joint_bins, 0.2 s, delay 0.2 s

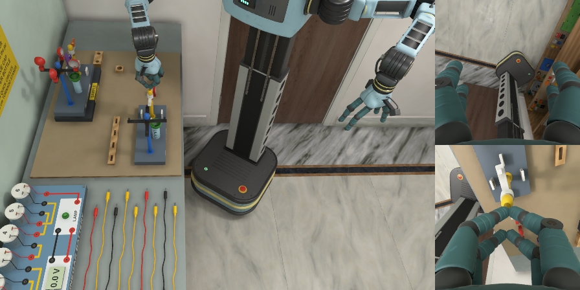R joints 40 50 -51 107 -115 104 -64, 410 -247 206, -15 -5 -99, 34 -94 0, 0, tips 18 -4 131, 19 8 131, -19 5 130, -19 -8 130. L joints 74 124 -79 130 -85 82 -33, 251 470 324, 0 0 -100, 77 -64 0, 112, tips 19 66 131, 19 -66 131, -19 -66 131, -19 66 131. Torso joints 903. Base. Camera 1180 408 1139, -56 -26 -79, -51 85 8

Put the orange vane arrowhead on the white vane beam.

106 164 133 151 133 103 117 64 128 118 129 128 136 129 128 139 129 128 119 129 128 128 128 128 128 128 128 255 128 128 128 128 128 128 128 128 128 128 128 128 128 128 128 128
